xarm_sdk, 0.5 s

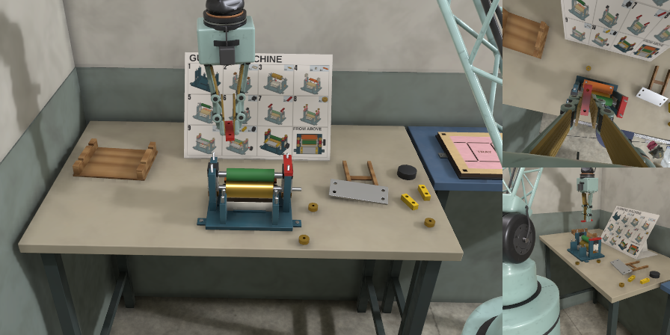R 537 -568 1045, -2 -1 -100, -99 -10 2, 19. Base. Camera 468 509 1627, 1 -84 -55, -100 -2 1
arm.set_servo_cartesian([537.0, -567.6, 1044.9, 178.9, -0.5, -84.1])
arm.set_gripper_position(90)
base.move(0.0, 0.0, 0.0)

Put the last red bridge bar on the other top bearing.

arm.set_servo_cartesian([575.7, -547.5, 1000.8, 179.8, -0.1, -89.7])
arm.set_gripper_position(48)
base.move(0.2, 0.1, 0.0)
